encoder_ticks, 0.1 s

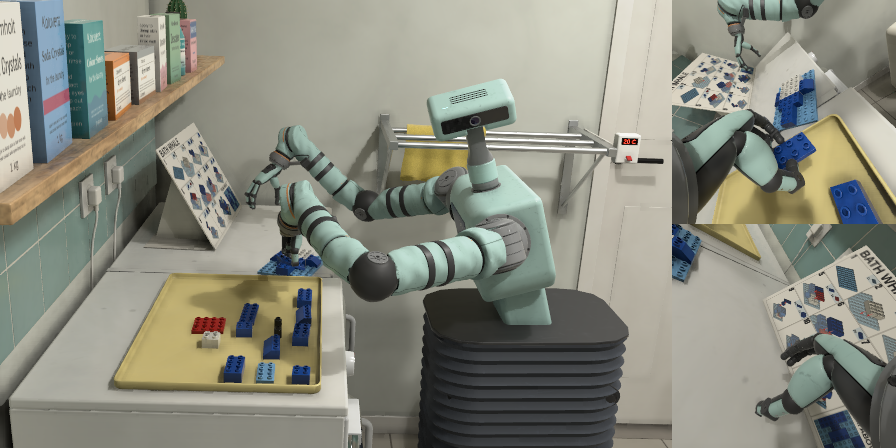R joints 65 48 17 72 99 -129 16, 640 -414 926, -1 0 -100, 86 51 -1, 64, tips 13 1 104, 18 78 105, 3 78 105. L joints 89 55 -51 101 119 -82 14, 547 60 921, -1 1 -100, -28 96 1, 16, tips 14 -19 91, 14 -58 91, 5 -38 53. Torso joints 126. Base. Camera 497 1695 1527, -3 -95 -30, -100 2 4
2791,2594,2240,2872,3170,580,2232,64,13,1,104,18,78,105,3,78,105,3063,2674,1473,3192,3400,1110,2204,16,14,-19,91,14,-58,91,5,-38,53,126,0,0,2048

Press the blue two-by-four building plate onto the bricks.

2790,2595,2241,2872,3171,580,2232,64,12,0,104,18,77,106,3,77,105,3105,2535,1457,3075,3436,1074,2091,2,15,-25,89,15,-50,88,5,-38,53,126,0,0,2048
